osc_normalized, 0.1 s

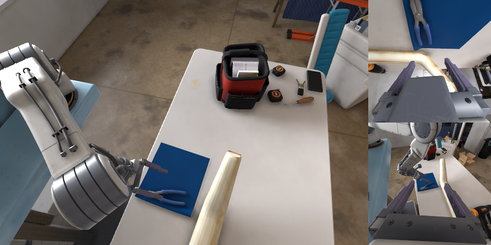R 493 -200 452, 29 83 -47, 93 -36 -7, 80. L 571 117 134, 70 8 -71, -11 99 0, 80. Camera 716 -46 865, -15 50 -85, 97 26 -2

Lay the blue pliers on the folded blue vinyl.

[0.000, 0.000, 0.000, 0.000, 0.000, 0.000, -1.00, 0.000, 0.000, 0.000, 0.000, 0.000, 0.000, -1.00]
